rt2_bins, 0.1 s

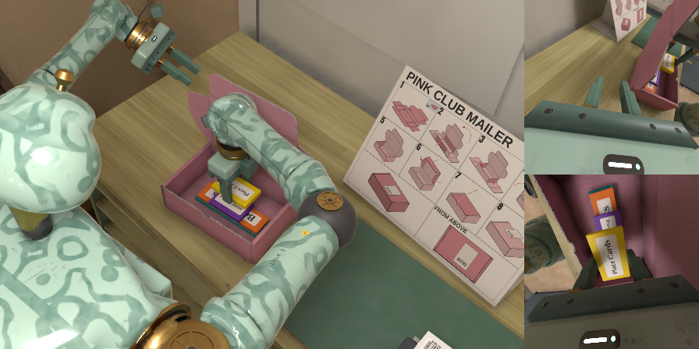R 466 34 110, 0 -1 -100, 100 -1 0, 53. L 611 283 181, 23 -83 -51, -96 -27 0, 30. Base. Camera -123 -482 1118, 50 38 -78, 61 -79 0

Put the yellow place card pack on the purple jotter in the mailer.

0 128 132 117 128 128 128 138 128 128 128 128 128 128 184 128 128 128
